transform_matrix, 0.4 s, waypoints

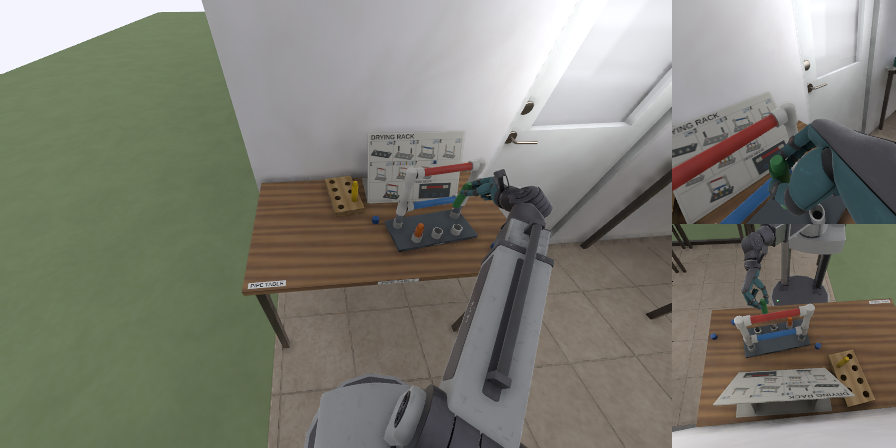R 716 -177 251, 48 61 -63, 79 -62 0, 21, tips 15 29 122, 23 64 123, 6 65 123, -8 29 64, -17 31 56. Base. Camera 32 180 776, 67 8 -74, 12 -99 0
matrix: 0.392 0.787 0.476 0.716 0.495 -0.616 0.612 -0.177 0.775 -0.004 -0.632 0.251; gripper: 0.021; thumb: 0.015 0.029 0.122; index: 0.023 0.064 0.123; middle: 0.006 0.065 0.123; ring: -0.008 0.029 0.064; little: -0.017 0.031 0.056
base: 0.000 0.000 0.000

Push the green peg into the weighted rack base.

matrix: 0.397 0.785 0.476 0.728 0.498 -0.620 0.607 -0.214 0.771 -0.004 -0.637 0.163; gripper: 0.006; thumb: 0.016 0.045 0.117; index: 0.022 0.058 0.122; middle: 0.006 0.057 0.119; ring: -0.008 0.029 0.063; little: -0.016 0.031 0.057
